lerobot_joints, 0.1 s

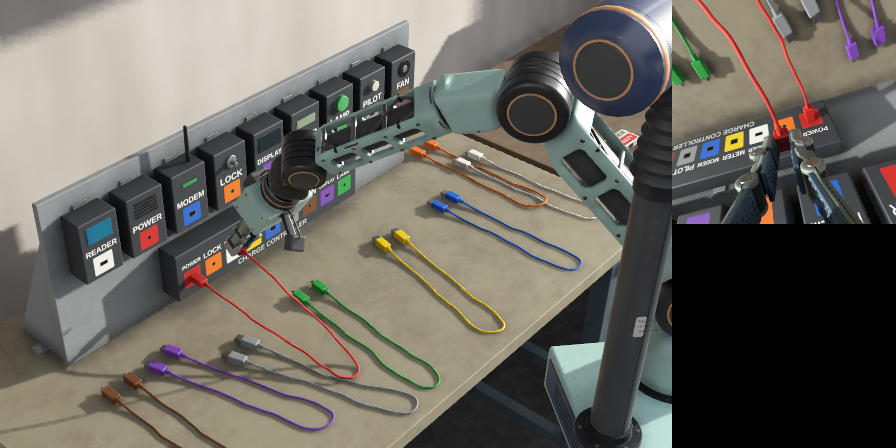R joints -71 36 -6 86 -27 30 50, 374 607 169, 46 35 -82, -60 80 0, 15. Torso joints 369. Base. Camera -1042 616 1209, 81 -9 -58, -12 -99 0
{"j1.pos": -71.4, "j2.pos": 36.0, "j3.pos": -6.4, "j4.pos": 86.2, "j5.pos": -26.9, "j6.pos": 29.6, "j7.pos": 50.3, "grip.pos": 11, "t1.pos": 368.9, "forward.pos": 0.0, "left.pos": 0.0, "turn_left.pos": 0.0}

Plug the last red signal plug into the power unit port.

{"j1.pos": -73.6, "j2.pos": 37.9, "j3.pos": -4.8, "j4.pos": 79.1, "j5.pos": -26.1, "j6.pos": 34.9, "j7.pos": 49.9, "grip.pos": 0, "t1.pos": 368.9, "forward.pos": 0.0, "left.pos": 0.0, "turn_left.pos": 0.0}
